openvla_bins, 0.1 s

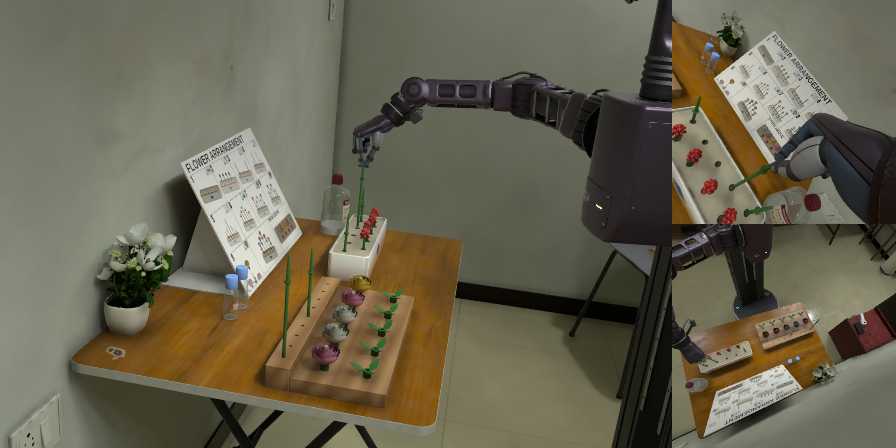R 65 -145 1705, -15 94 29, -98 -10 -19, 0, tips 13 32 105, 14 45 106, 6 36 58, -8 34 51, -18 34 46. Base. Camera 616, 7 -95 -31

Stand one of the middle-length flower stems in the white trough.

128 130 129 128 128 128 0 128 128 128 128 128 128 128 128 128 128 128 128 128 128 128 128 128 128
